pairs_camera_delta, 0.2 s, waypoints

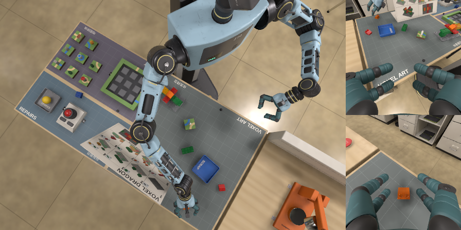R 70 481 993, 11 81 58, -99 14 -1, 58, tips 19 -37 131, 19 37 131, -19 36 131, -19 -37 131. L 421 -11 956, -66 47 58, -49 -86 13, 34, tips 19 25 109, 19 -25 110, -19 -25 110, -19 25 110. Base. Camera 1115, -1 -15 -99

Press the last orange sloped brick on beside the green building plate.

R: position x=-1 y=+3 z=+9 rotation rx=-0.1 ry=-0.2 rz=+0.2 grip=-9 thumb thumb_x=+0 thumb_y=+5 thumb_z=+0 index index_x=+0 index_y=-5 index_z=+0 middle middle_x=+0 middle_y=-5 middle_z=+0 ring ring_x=+0 ring_y=+5 ring_z=+0 | L: position x=+0 y=-1 z=+0 grip=-1 thumb thumb_x=+0 thumb_y=+0 thumb_z=+0 index index_x=+0 index_y=+0 index_z=+0 middle middle_x=+0 middle_y=+0 middle_z=+1 ring ring_x=+0 ring_y=+1 ring_z=+0 | base forward=+0 left=+0 turn_left=+0.0
